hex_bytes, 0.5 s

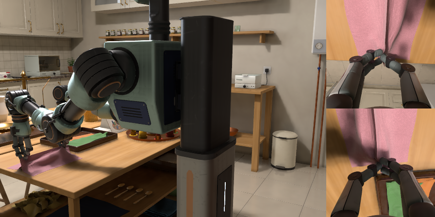R -451 411 1367, -6 100 -2, -83 -3 55, 0, tips 0 -5 145, 12 6 146, -12 7 143. L -558 410 1205, -1 100 6, 83 4 -55, 0, tips 0 8 145, 12 -3 146, -12 -3 146. Base. Camera 1226, 0 18 98, 100 0 0

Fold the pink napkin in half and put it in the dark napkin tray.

81998D55F5D284B7E7FF880080080080080080080080080081367155AA2584A815FFF800800800800800800800800800800800800
